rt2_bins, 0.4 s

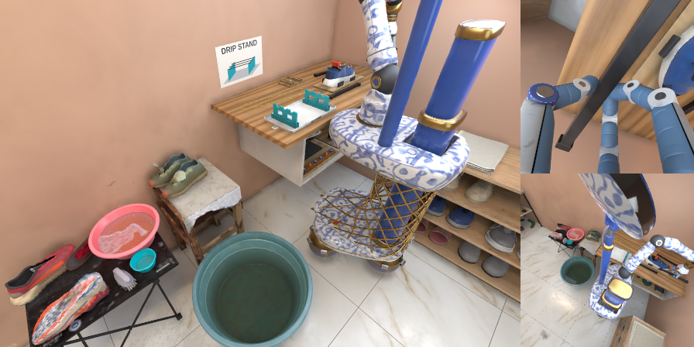R 294 -421 1014, 1 -2 -100, 100 -3 1, 9, tips 0 -19 146, 6 7 142, -5 7 144. Base. Camera -352 1008 1409, 59 -49 -64, -67 -74 -5

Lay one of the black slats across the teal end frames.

0 141 204 131 129 128 129 255 128 128 128 128 128 128 131 130 126 128 128 128
